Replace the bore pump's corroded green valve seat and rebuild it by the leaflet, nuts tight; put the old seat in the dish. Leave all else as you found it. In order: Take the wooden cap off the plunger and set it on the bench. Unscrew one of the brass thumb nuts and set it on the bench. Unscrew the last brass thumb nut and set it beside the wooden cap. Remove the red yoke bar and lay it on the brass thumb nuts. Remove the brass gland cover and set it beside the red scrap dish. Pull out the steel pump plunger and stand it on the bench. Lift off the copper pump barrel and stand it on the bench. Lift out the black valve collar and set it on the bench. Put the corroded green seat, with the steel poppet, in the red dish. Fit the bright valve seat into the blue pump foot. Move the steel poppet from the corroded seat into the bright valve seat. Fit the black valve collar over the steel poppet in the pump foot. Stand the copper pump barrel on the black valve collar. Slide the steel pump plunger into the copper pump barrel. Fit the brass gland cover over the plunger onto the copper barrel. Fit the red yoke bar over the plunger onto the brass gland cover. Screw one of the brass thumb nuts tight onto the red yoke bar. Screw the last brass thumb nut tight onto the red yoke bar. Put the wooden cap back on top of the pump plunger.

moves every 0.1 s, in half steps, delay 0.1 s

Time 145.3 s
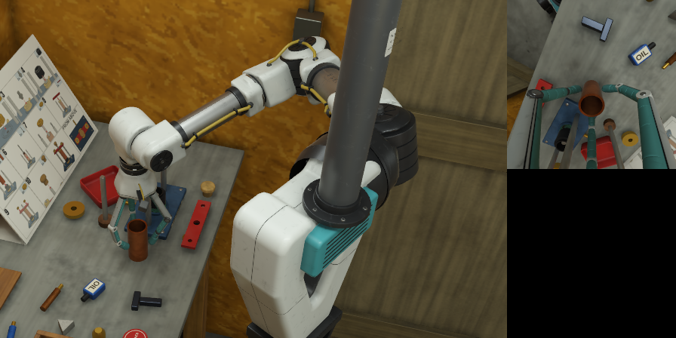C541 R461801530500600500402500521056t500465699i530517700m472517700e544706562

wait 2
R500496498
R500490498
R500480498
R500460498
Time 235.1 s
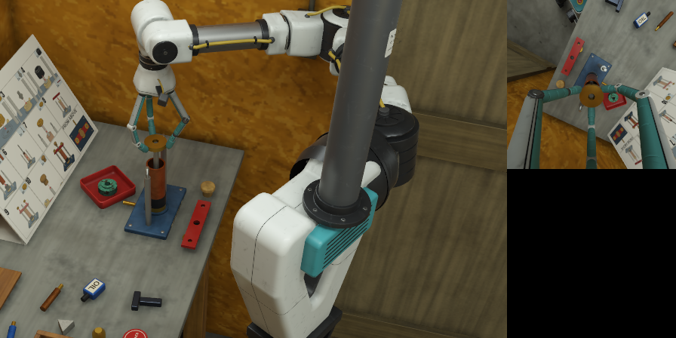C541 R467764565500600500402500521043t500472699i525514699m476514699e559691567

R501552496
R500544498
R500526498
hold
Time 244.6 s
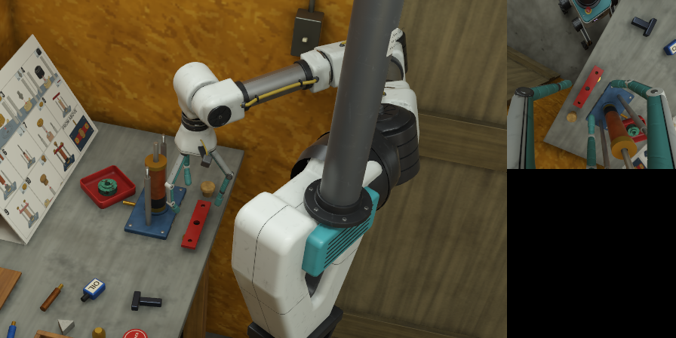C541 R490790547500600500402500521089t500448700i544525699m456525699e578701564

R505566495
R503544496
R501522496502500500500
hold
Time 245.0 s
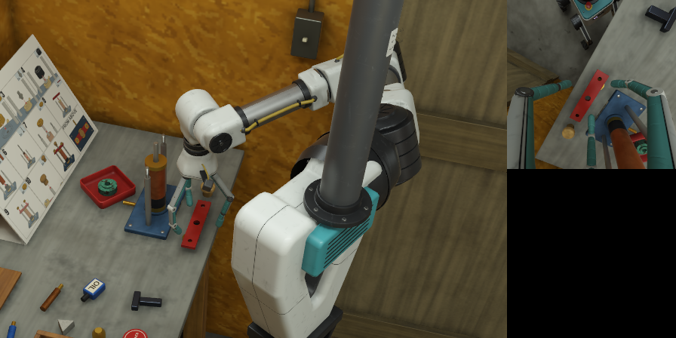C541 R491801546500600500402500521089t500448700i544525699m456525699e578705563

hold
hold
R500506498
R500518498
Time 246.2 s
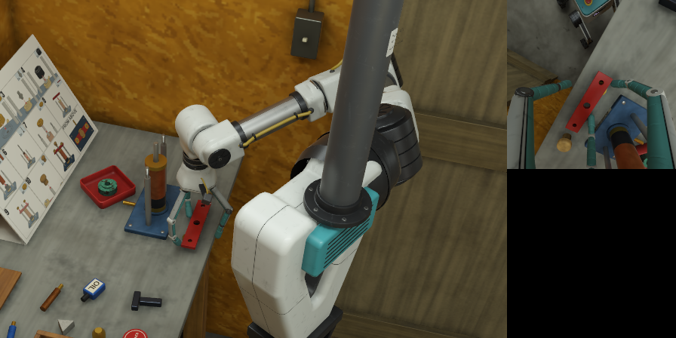C541 R491809546500600500402500521089t500448700i544525699m456525699e577709562

hold
Rt500513500
hold
Rt500512500
Rt500511500
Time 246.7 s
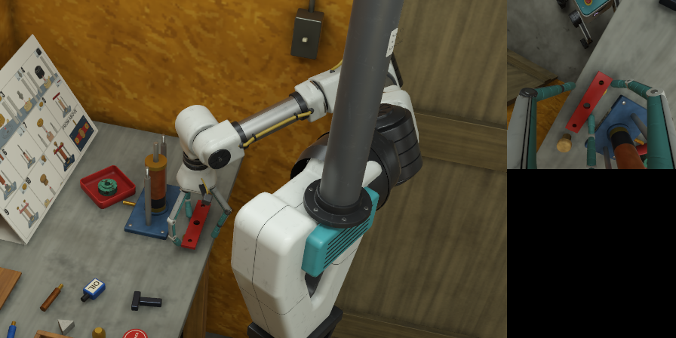C541 R491809546500600500402500521081t500461700i544525699m456525699e577709562

Rt500511500
Rt500510500
Rt500510499
Rt500510499
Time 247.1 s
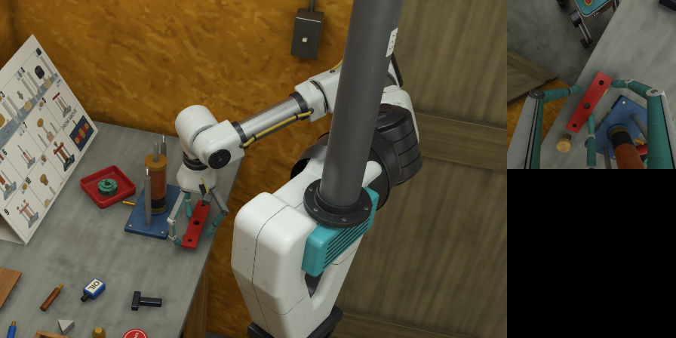C541 R491809546500600500402500521072t500474700i544525699m456525699e577709562

Rt500510499
Rt500510499
Rt500510499
Rt500510498
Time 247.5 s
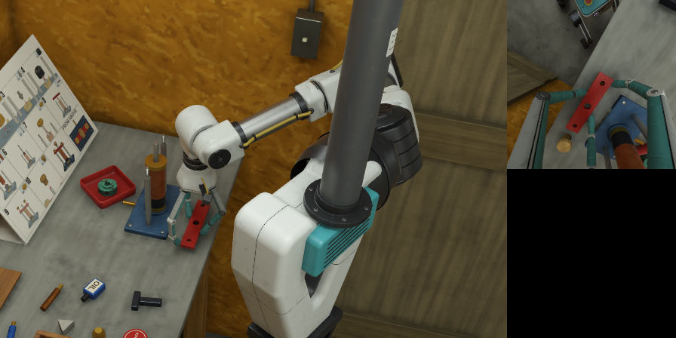C541 R491809546500600500402500521066t500485699i544527699m456527699e577709562

Rt500509498
Ri500496500m500497500
R501494496t500507499
R501486496t500506499i499495500
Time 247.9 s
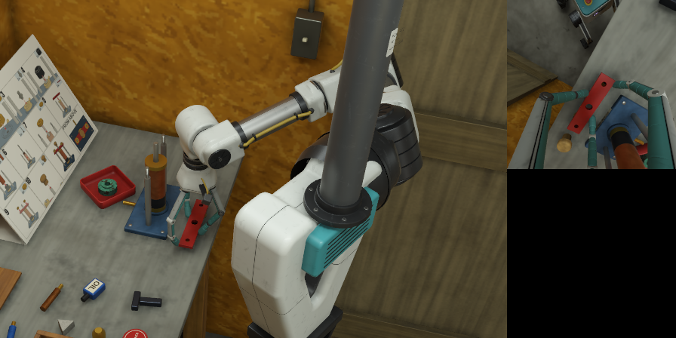C541 R491809546500600500402500521066t500487699i545529699m456528699e577709562

R501472496m501496500
R500452498
R498430498
R496404497e513456510
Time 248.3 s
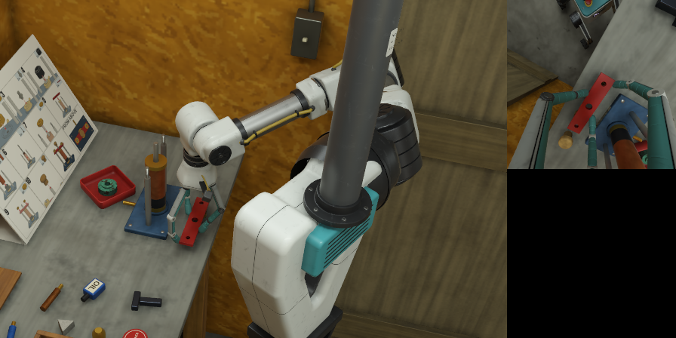C541 R491805546500600500402500521066t500487700i544528699m456528699e578706563

R496386497e515450510
R494372501e513446510
R492368501e507446509
R485366504
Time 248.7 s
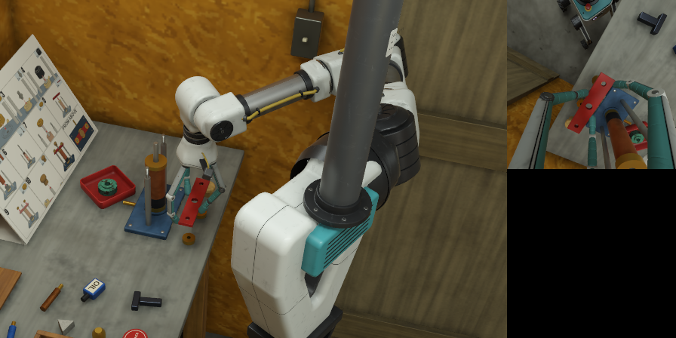C541 R490786546499600500402499521066t500487700i544528699m456528699e579698564

R481366507
R472368512
R463376517
R455394519
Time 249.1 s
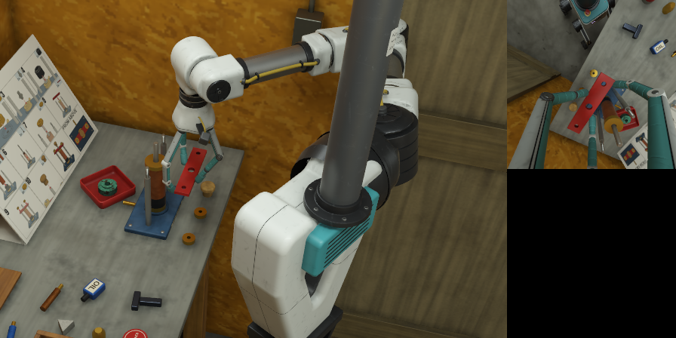C541 R487765548499600500402499521066t500487700i544528699m456528699e576690566

R446420524
R434450532
R426476537500502500500e439492503
R423498539e437498501
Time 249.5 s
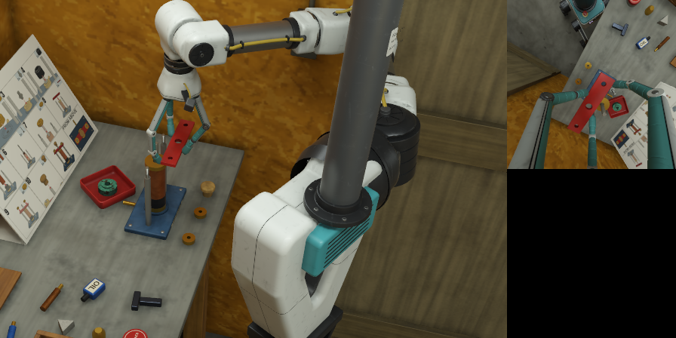C541 R476753554500600500402500521066t500487700i544528699m456528699e567687567

R432512532e448504498
R457524520e462508498
R476524509
R491518503
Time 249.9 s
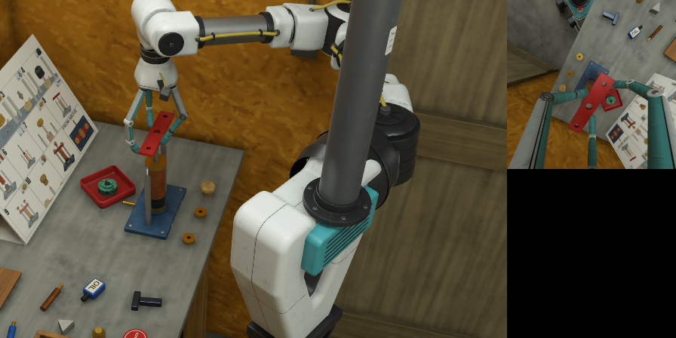C541 R468756559500600500402501521066t500487700i544528699m456528699e559688567

hold
R500500498
hold
hold
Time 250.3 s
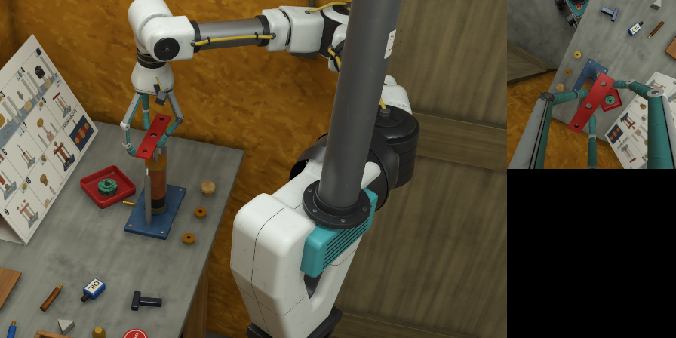C541 R467757559500600500402500521066t500487700i544528699m456528699e559688567

hold
R503500496
R505502495
R507504495
R505506495
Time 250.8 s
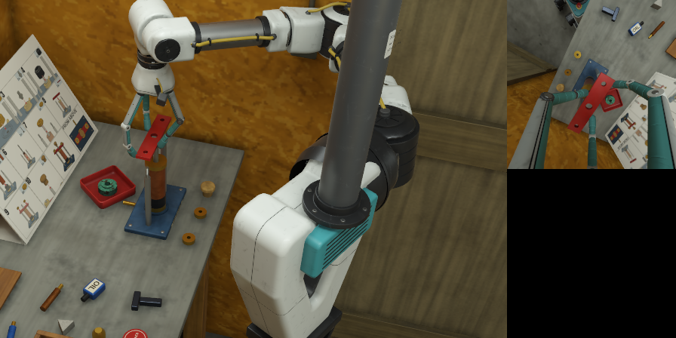C541 R468758559500600500402500521066t500487700i544528699m456528699e559689567

R503508494
R503508496
R501508496
R500508498
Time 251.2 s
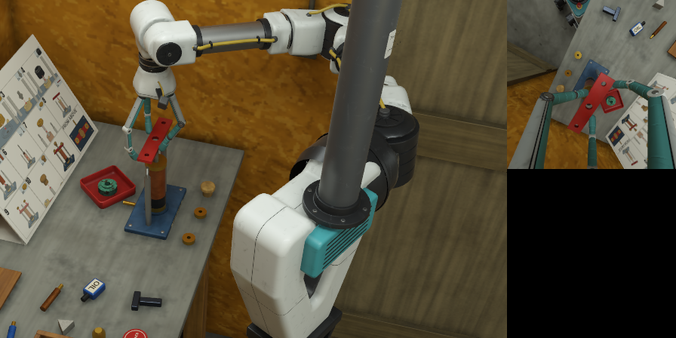C541 R468760559500600500402500521066t500487700i544528699m456528699e560689567

R501508496
R501510496
R501510496
R501510496
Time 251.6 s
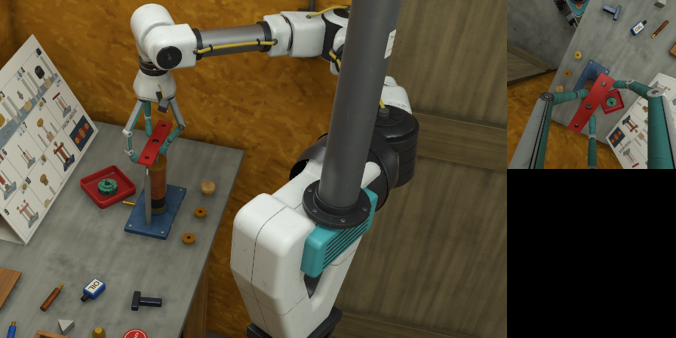C541 R468762559500600500402500521066t500487700i544528699m456528699e560690567

R501510496
R501510496
R501510496
R501510496
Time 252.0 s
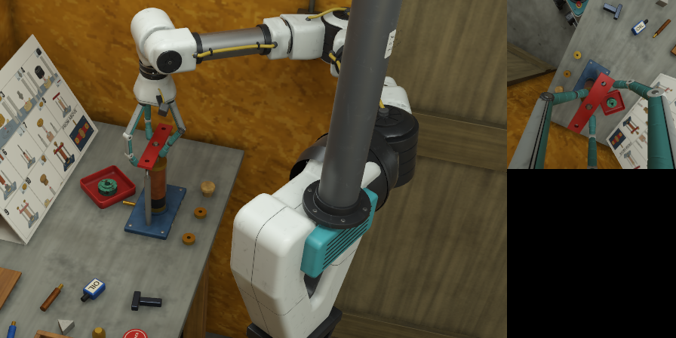C541 R468764559500600500402500521066t500487700i544528699m456528699e560691567

R499510496
R499510496
R501508496
R501508496
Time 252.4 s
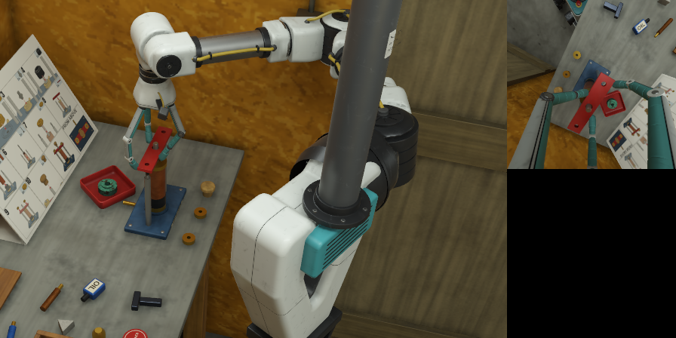C541 R468766559500600500402500521066t500487700i544528699m456528699e560692566

R501510496
R501512496
R500512498
R500512498
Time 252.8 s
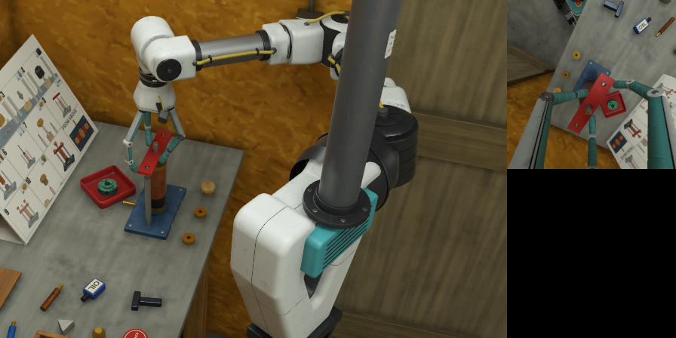C541 R468768559500600500402500521066t500487700i544528699m456528699e560693566

R500510498
R501510496
R501510496
R501512496
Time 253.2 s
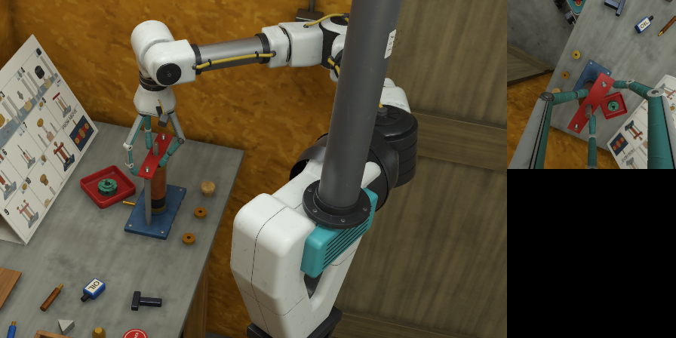C541 R468771559500600500402500521066t500487700i544528699m456528699e560694566

R500512498
R500512498
R500510498
R501508496
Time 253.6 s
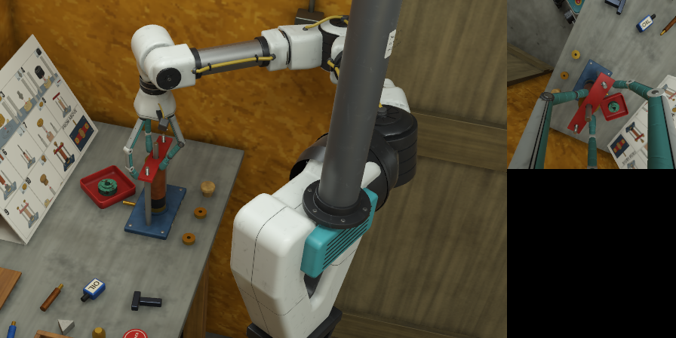C541 R468773559500600500402500521066t500487700i544528699m456528699e560695566

hold
R500496498
R500496498
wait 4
R501498496t500496500i504502500m496502500
Rt500495498i508504500m492504500
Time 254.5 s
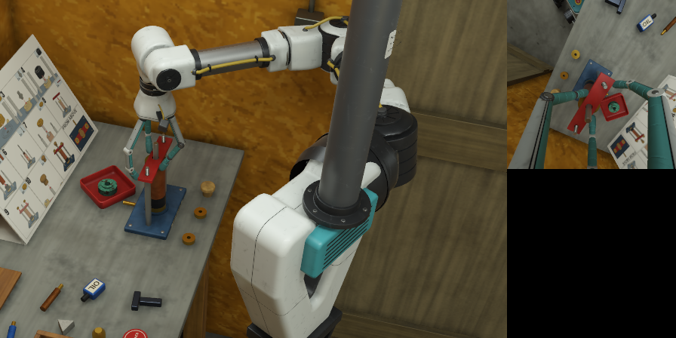C541 R468773559500600500402500521066t500487700i545528699m456528699e560696566

Rt500495498i511506500m489506500
Rt500493499i504502500m496502500
Rt500489501i499498500m501498500
Rt500492501i497496500
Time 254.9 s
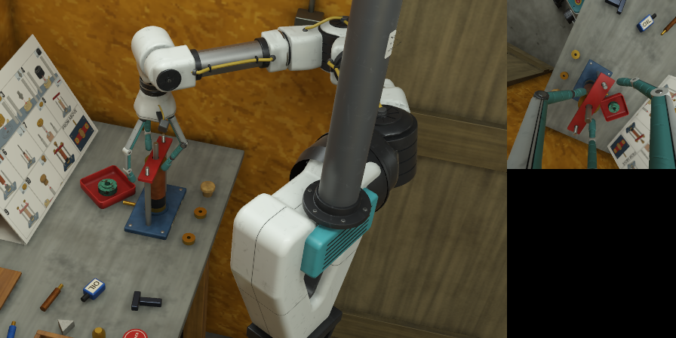C541 R468773559500600500402500521085t500478698i553533699m447533699e560696566

Rt500497501i498497500m502497500
hold
hold
hold
R501486496t500498500i497498500m503498500
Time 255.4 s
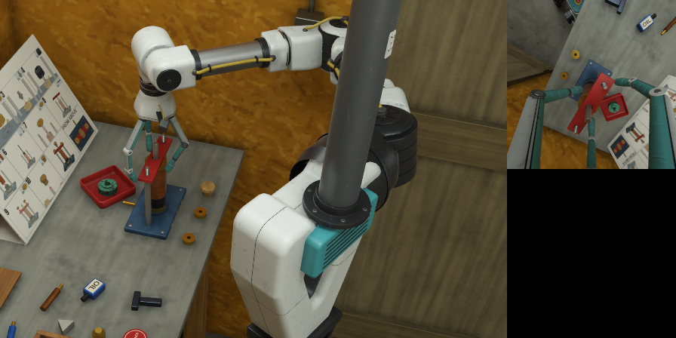C541 R468773559500600500402500521084t500473700i551530699m449530699e560696566

R503474496i492496500m507495500
R512456500500498500500t500499500i489494500m511494500
R526448502i490494500m510494500
R554448506500494500500i490494500m510494500
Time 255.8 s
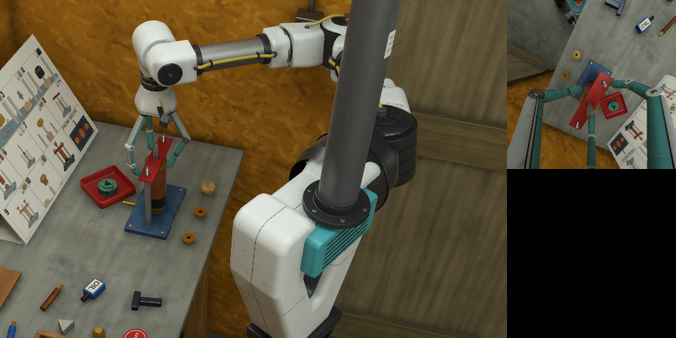C541 R470767559500600500402500521067t500472700i540524699m461523699e562694566

R575460510500492500500i490494500m510494500
R585484513500492498500i501498500m510494500
R581512512500492498500i500499500m505497500
R567548510t500506499i493496499m505497499
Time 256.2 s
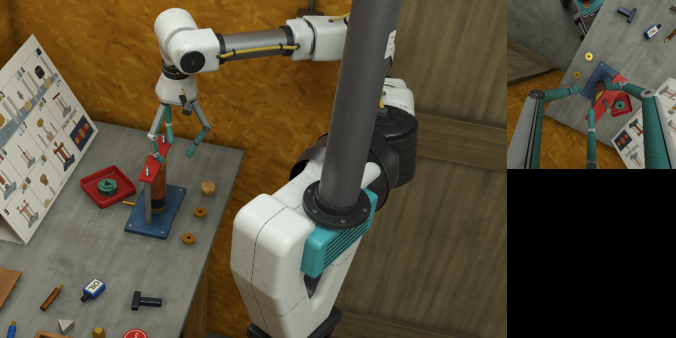C541 R482764561500600500401500517057t500472700i537521700m471517699e574691566

R558580507500494500500t500500499i498499500m501499500
R548604505t500498500i496498500m504498500
R538618504500496500500i496498501e532530491
R528624502i496498500
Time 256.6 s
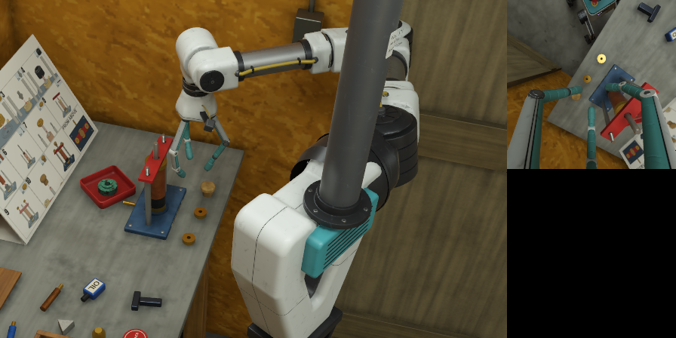C541 R491780563500600500401500514049t500472699i530518699m475515699e582696564

R520622501i496497500
R514608498t500503499i495497499m504498499
R509590497t500511497i487492496m513492496
R505564497t500501500i498499500m501499500
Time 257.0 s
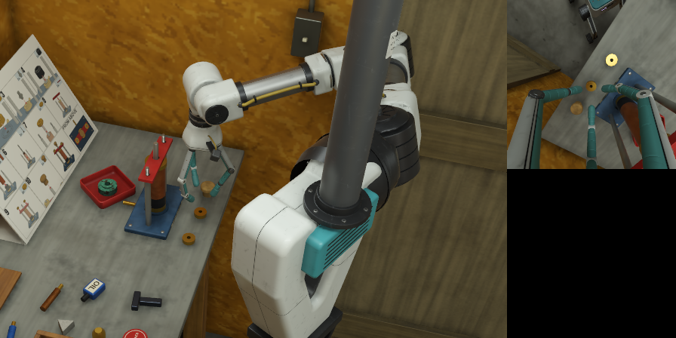C541 R493798563500600500401500513035t500476698i522513698m481511698e582702563

R503542496t500495502m495503502
R501522496t500493502
hold
hold
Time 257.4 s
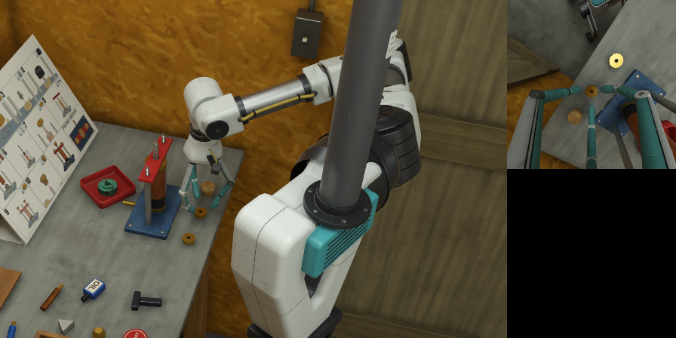C541 R493804563500600500401500513043t500471700i524514699m476514700e581704563

R500498498
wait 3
R498506498500498500500
R498516498
R499528496
R501532496
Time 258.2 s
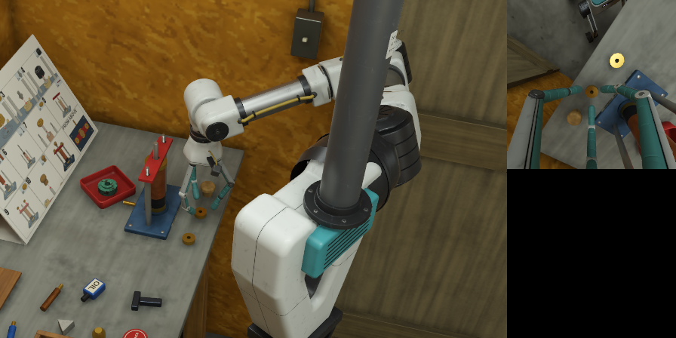C541 R493806563500600500401500513043t500471700i524514699m476514700e580705563

R501530496
R501524496
R500514498
hold
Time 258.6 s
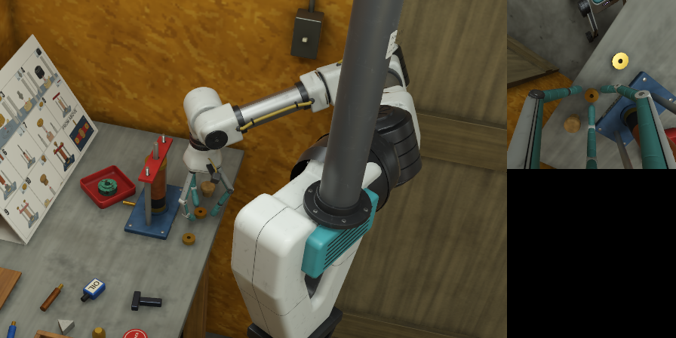C541 R493811563500600500401500513043t500471700i524514699m476514700e580707562

R500500498
hold
hold
Rt500505500i496498500m504497500
hold
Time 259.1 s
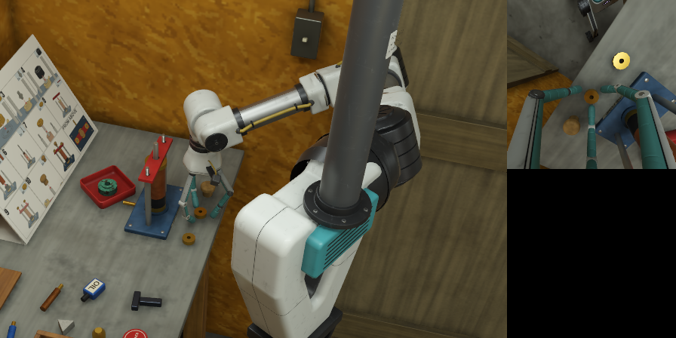C541 R493812563500600500401500513038t500474700i522513699m478513700e580707562

Rt500505500i496498500m504497500
Rt500505500i496498500m504498500
Rt500505500i496498500m504498500
Rt500505500i496498500m504498500
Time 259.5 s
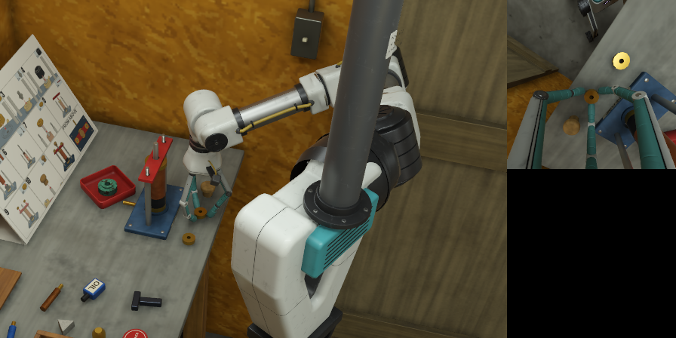C541 R493812563500600500401500513028t500480700i518510699m482510700e580707562

Rt500501500i496498500m505497500
Rt500504498i495497498m506497498
Rt500512496i486492495m514492494
Rt500519493i478487490m523487490
Rt500519494i476486490m524486490
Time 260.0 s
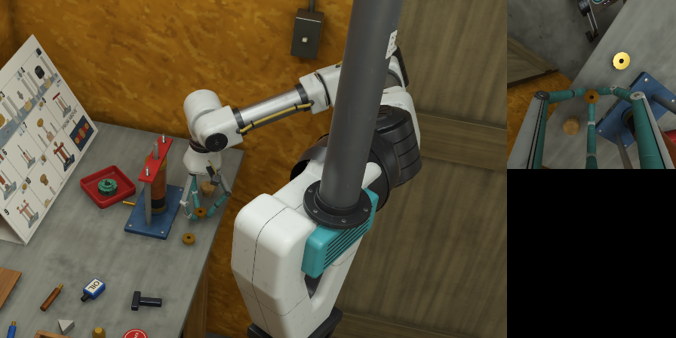C541 R493812563500600500401500513024t500482699i516509699m484509699e580707562

Rt500518494
hold
hold
R500486498
R500472498
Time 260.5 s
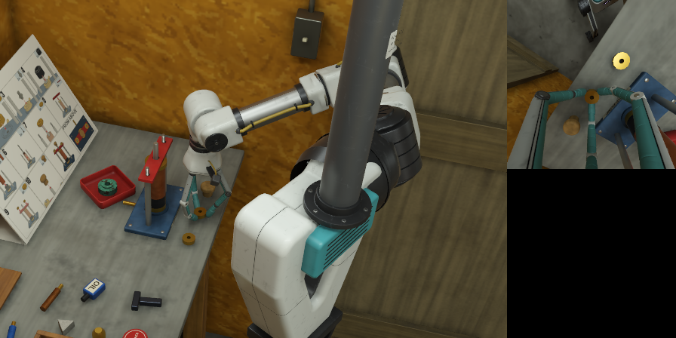C541 R493812563500600500401500513023t500483698i516509699m484509699e580707562

R500450498
R499428496e513466506
R498400498500494500500
R496376499500486500500
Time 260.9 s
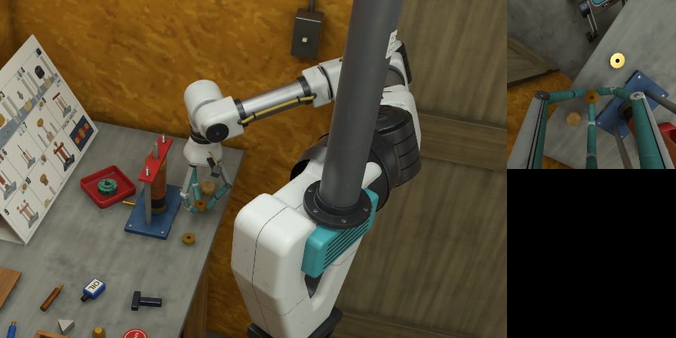C541 R493799563500600500401500511023t500483698i516510699m484509699e581703563

R494362501500472500500
R489358504500454498500
R482360509500432498500
R476366512500412498500
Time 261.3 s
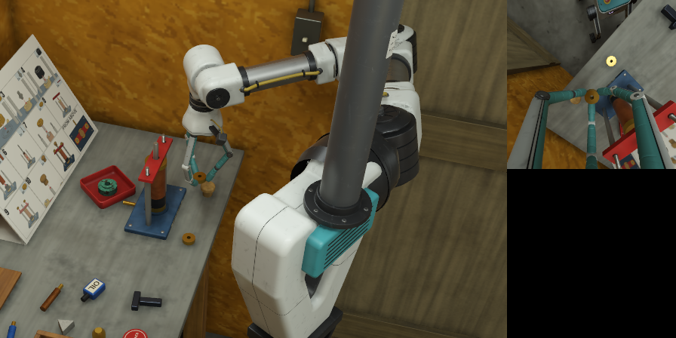C541 R492779564500600500401500489023t500483698i516510699m484509699e583695564

R472382514500396498500e478456509
R471400516500388498500e474460508
R469422518500382498500e471468508
R469440518500380500500
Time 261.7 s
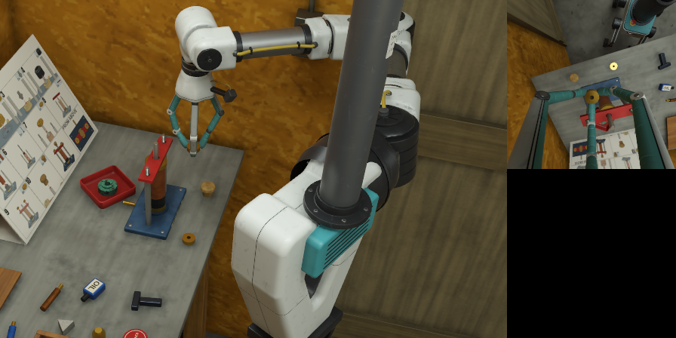C541 R487762567500600500424500434023t500483698i516510699m484509699e579688566

R469460518500378500500
R469472518500378500500
R469484518500378500500
R467490519500378500500e471498502
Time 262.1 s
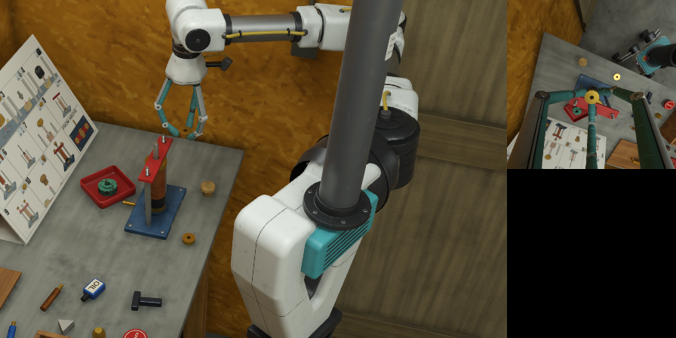C541 R481757571500600500492500400023t500483698i516510699m484509699e574687567

R469496519502378500500e471496502
R469498518502378500500e471494502
R469500518502378500500
R469498519502376500500
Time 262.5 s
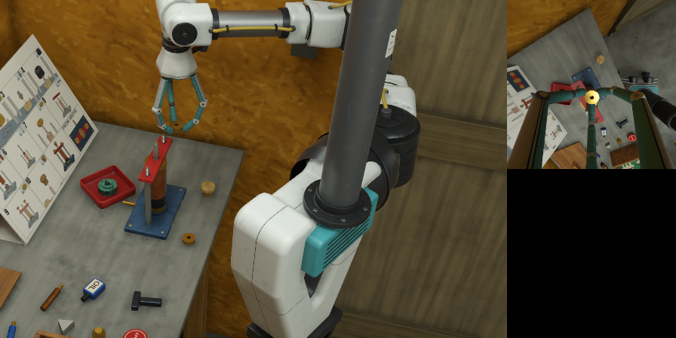C541 R476757575500600500557500418023t500483698i516510699m484509699e568686567

R469504519500376500500
R469510518500382500500
R476520512500404500500
R483526507502432502500
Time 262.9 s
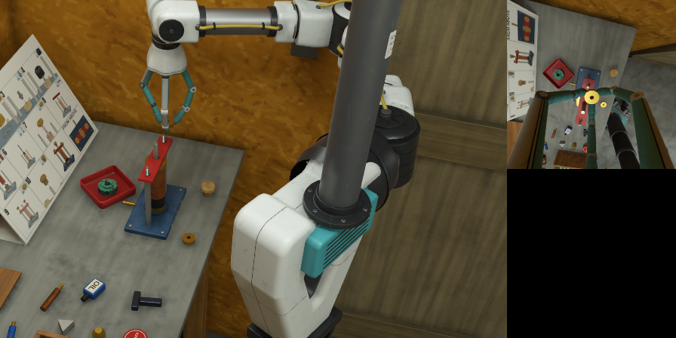C541 R472759578500600500593500462023t500483698i516510699m484509699e563687567

R491520503502462502500
R498510500
R500502498
hold
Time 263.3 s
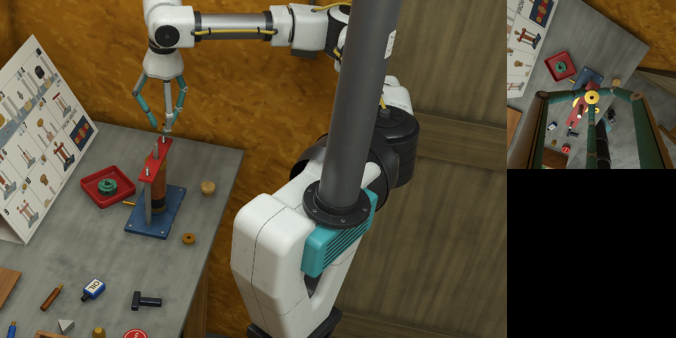C541 R471762579500600500598500478023t500483698i516510699m484509699e562689567

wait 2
R501498496
R501502496
R500504498
R498506498t500517495i476486490m524485490e498500500
R498508498e498500500
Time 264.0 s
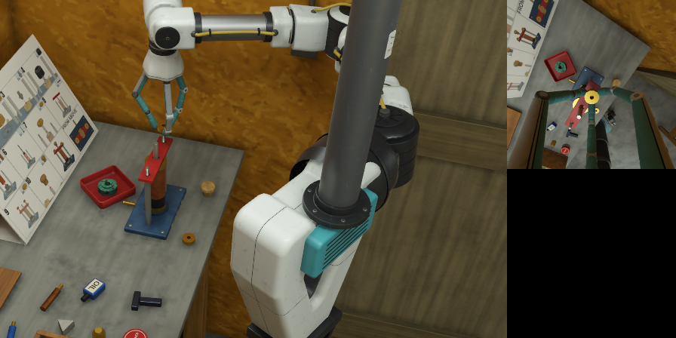C541 R471763579499600500598501478023t500483698i516510699m484509699e562689567

R499508496e498500500
R501508496
R501508496
R501508496
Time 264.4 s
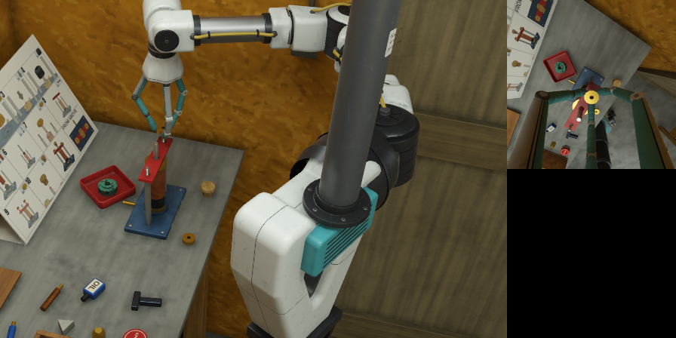C541 R470764579500600500598501478023t500482699i515509699m484509699e562689567

R500508498
R500508498
R500508498
R501510496
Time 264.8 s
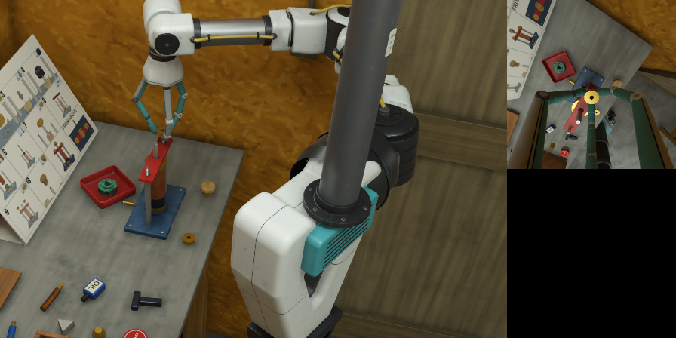C541 R470766579500600500598501478023t500482699i515510699m484509699e562690567

R501510496
R501510496
R500508498
R500508498
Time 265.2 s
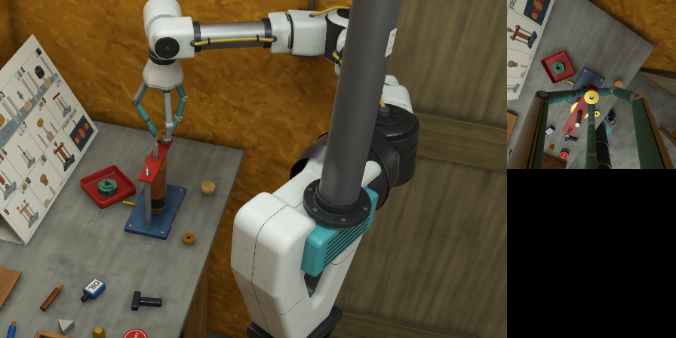C541 R470768579499600500598501478023t500482699i515510699m484509699e562691567

R501508496
R501506496
Rt500516495i477485490m525487490
hold
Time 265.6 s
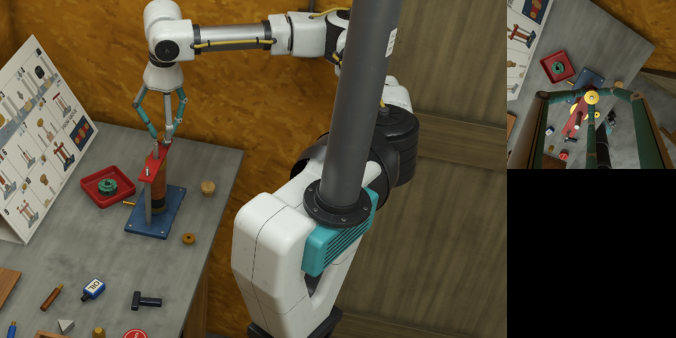C541 R470769579499600501598501478023t500482699i515510699m484509699e562691567

hold
R500504498498514498500t500523492i470481485m532482485
R500504498498534498500t500524491i468480483m534481483
R500504498500570500500
R500504498500604500500t500524491e502504500
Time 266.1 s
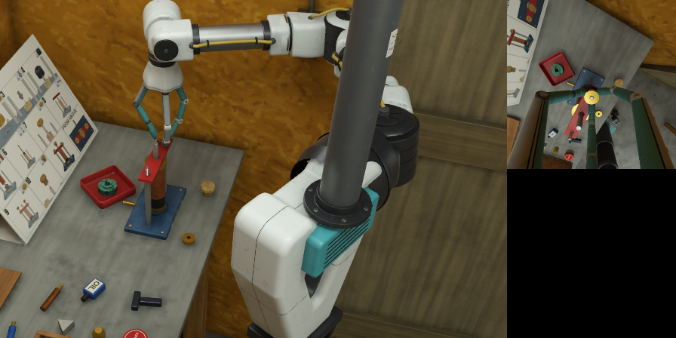C541 R470770579500600500593500463023t500483698i516509698m485510699e561692567

R500502498500626500500
R500502498500636500500
R500502498500638500500i466482484m532479484
R500502498500640500500e498506500
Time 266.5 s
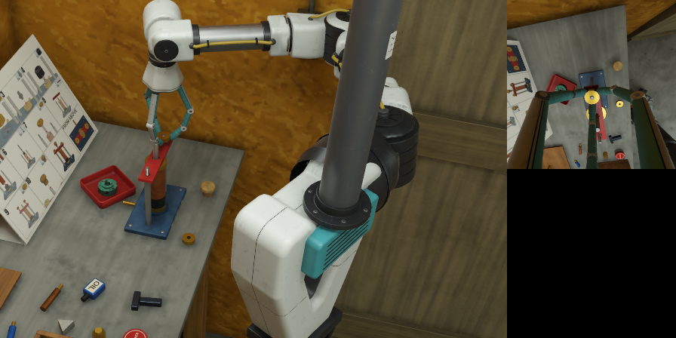C541 R470770579500600500545500411023t500483698i517508698m486510698e562692567

R501504496500640500500
R501504496500640500500
R501504496500640500500i465483484m531478484
R501504496500640500500e498506500
